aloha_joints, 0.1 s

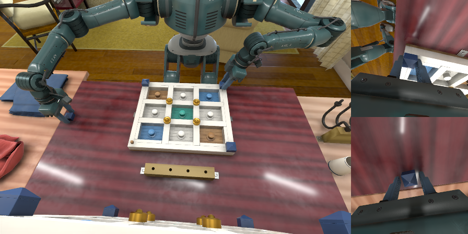R joints 81 65 -89 60 -90 82 -99, 491 -548 17, 0 0 -100, 100 6 0, 47. L joints 78 62 -83 138 87 -75 -15, 306 148 61, 0 -29 -96, 100 0 0, 31. Torso joints 333. Base. Camera 842 -32 599, -54 -5 -84, -7 100 -2
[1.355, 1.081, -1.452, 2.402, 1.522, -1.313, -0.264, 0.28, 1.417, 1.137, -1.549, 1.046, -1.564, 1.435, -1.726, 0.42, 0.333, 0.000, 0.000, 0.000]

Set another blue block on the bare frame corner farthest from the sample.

[1.355, 1.081, -1.452, 2.402, 1.522, -1.313, -0.263, 0.37, 1.416, 1.137, -1.549, 1.046, -1.564, 1.435, -1.735, 0.06, 0.333, 0.000, 0.000, 0.000]
